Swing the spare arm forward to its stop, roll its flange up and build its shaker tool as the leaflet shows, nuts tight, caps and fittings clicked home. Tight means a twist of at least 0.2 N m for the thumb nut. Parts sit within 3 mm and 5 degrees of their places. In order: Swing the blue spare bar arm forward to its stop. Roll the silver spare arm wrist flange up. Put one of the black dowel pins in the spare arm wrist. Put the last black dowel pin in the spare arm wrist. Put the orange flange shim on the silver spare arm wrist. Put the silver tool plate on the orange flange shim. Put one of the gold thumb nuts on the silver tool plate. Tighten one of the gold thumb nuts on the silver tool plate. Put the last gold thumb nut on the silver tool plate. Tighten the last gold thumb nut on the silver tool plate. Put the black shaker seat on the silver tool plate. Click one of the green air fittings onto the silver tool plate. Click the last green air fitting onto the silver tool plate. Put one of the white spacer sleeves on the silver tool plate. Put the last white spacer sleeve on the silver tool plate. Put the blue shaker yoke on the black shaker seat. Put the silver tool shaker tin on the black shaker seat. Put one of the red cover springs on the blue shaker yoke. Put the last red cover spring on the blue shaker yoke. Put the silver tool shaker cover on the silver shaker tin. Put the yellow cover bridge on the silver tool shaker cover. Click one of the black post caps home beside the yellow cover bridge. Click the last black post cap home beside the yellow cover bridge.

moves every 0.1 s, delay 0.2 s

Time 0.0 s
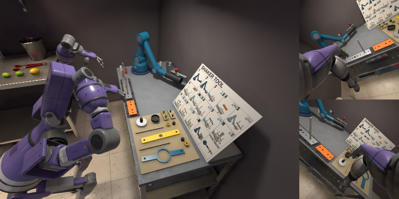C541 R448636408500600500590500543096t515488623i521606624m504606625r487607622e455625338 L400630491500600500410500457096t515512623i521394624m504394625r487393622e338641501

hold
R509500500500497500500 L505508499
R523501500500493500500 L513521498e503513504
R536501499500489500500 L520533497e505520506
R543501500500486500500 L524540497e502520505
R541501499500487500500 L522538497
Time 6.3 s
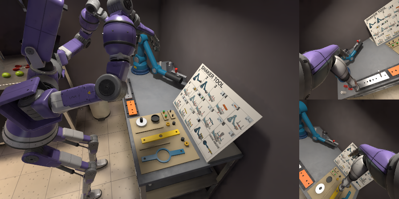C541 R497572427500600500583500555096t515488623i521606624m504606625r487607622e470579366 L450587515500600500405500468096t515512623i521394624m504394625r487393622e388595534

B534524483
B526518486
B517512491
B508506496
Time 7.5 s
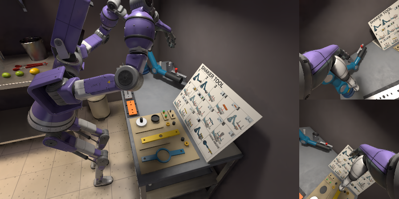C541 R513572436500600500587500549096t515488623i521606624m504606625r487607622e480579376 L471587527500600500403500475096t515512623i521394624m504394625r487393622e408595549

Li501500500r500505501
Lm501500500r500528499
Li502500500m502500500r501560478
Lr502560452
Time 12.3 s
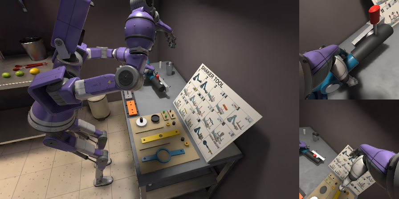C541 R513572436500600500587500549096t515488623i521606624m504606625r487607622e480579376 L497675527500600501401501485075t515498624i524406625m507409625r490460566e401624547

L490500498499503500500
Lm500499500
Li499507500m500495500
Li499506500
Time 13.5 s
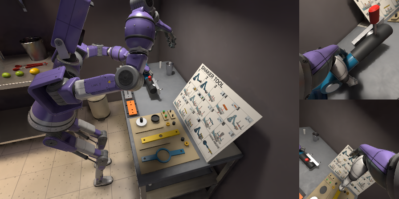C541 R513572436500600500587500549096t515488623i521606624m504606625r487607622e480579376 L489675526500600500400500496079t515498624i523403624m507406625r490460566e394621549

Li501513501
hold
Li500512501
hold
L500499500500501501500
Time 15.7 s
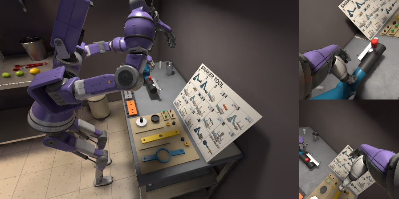C541 R513572436500600500587500549096t515488623i521606624m504606625r487607622e480579376 L494648521500600501402500519049t515486624i524422625m507422625r490460566e402615549

L505473484500518500500t500490500i500512500m500512500
L507477480499517500500t500490500i500512500m500512500e522493493
L510483476499517501500t500489500i500505500m500506500e524493491
L512490473500518500500i500503500
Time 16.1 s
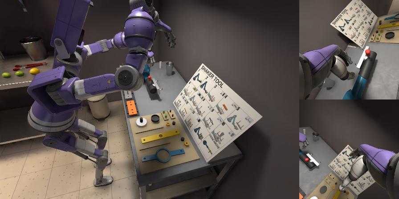C541 R513572436500600500587500549096t515488623i521606624m504606625r487607622e480579376 L497636514501600500410500544022t515474625i524437625m507437626r490460566e410612547

L514499473500517500500t500491497i499506498m499506497r500500499
L514510474500517500500t499499500i500502500m500502500
L514517476500517500500t500495498i499502499m500502499
L511522483500513500500t501484494i499506497m500506497r500500498
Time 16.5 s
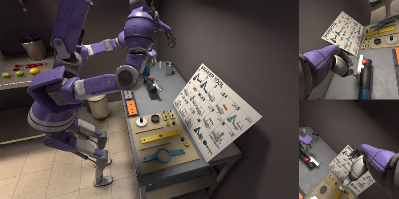C541 R513572436500600500587500549096t515488623i521606624m504606625r487607622e480579376 L502634503500600500424500565004t516463623i523444625m506444624r490460566e421612541

L507522489500508500500t500500501i500499500m500499500r500500501
L503515495t501493498i499504499m499504499r500500499
L501506499500501499500t502484493i498509497m499508496r500500497
Lt500501501i500498501m500499501r500500501
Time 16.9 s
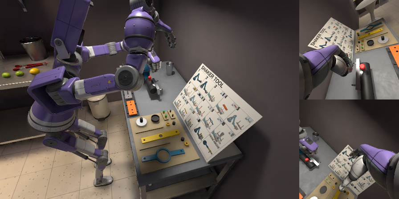C541 R513572436500600500587500549096t515488623i521606624m504606625r487607622e480579376 L506642496500600500437500577000t515458622i523446624m506446624r490460565e426616537

L500500500500500500500t499507502m501496502r500500502
L500502500
L500510500m500497501
L499518500t500502501
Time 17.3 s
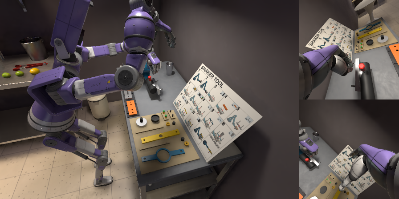C541 R513572436500600500587500549096t515488623i521606624m504606625r487607622e480579376 L506643496500600500437500578000t515459623i523444625m506445625r490460566e426617537

L493519499i501500500
L487515497
L481510495
L477506494
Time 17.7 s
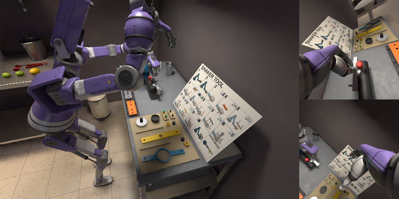C541 R513572436500600500587500549096t515488623i521606624m504606625r487607622e480579376 L504649496500600500437500577004t515463624i524444625m506443625r490460566e422620538

L473509492
L472512492e480502510
L473515492
L475518492
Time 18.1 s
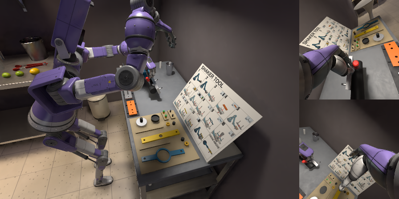C541 R513572436500600500587500549096t515488623i521606624m504606625r487607622e480579376 L496652494502600500436501577005t515463624i523443625m506443625r490460566e415621542

L477521493i501502500
L479523494
L481526495i501502500
L485527496
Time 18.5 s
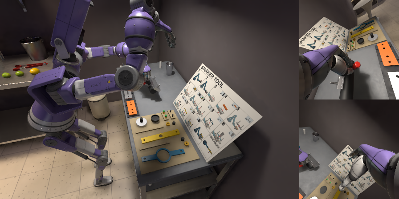C541 R513572436500600500587500549096t515488623i521606624m504606625r487607622e480579376 L488658492502600500436501577005t515463624i523443626m506443625r490460566e408623545

L488528499i500504499
L491527501i499506499
L494520501i499507498
Li498509498
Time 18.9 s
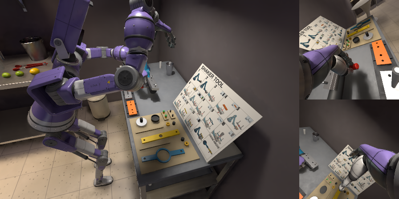C541 R513572436500600500587500549096t515488623i521606624m504606625r487607622e480579376 L483667490502600499436502577006t515463625i525439627m506444625r490460566e404626545

Li498510497
Li497510497m501499502
L498505502i497511496m501498502
L498506502
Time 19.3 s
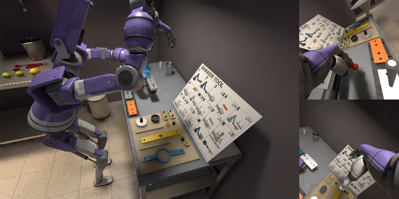C541 R513572436500600500587500549096t515488623i521606624m504606625r487607622e480579376 L482669489501600499437501577005t515463625i525440627m506445624r490460566e403627545

L498507503i497512495
L498507503m500495502
Li497513495
Li496513495m500494503
Li496514495m501493504
Lm501492504
Ri499500500m500493500r500499500 Li497515494
Ri497500500m500467494r500480501 Li497516494m501491504
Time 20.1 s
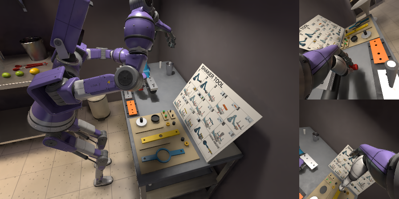C541 R513572436500600500587500549096t515488623i521606624m504606625r487607622e480579376 L482670489502600499437502578005t515463625i524440626m506447624r490460566e403627545

Ri495500500m501444473r501448487 Li497517494
Ri495500500m502448456r502437457 Li497517493m501490505
Rm502471460r502456447 Li497518493m501489505
Rm501491477r502484459 Lm501488505
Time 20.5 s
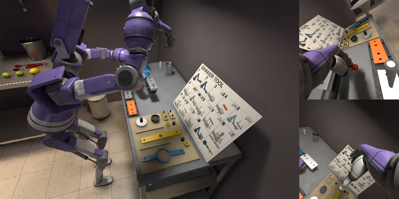C541 R513572436500600500587500549076t515488623i517605624m505552601r488556609e480579376 L482670489502600499437502578005t515463625i524440626m506447624r490460566e403627545

Rr501498485 L498507504i496519492
Rm500499494r500500494 Li496519492m501487505
Li496520492
Rm500500497 Li497520491m501486506
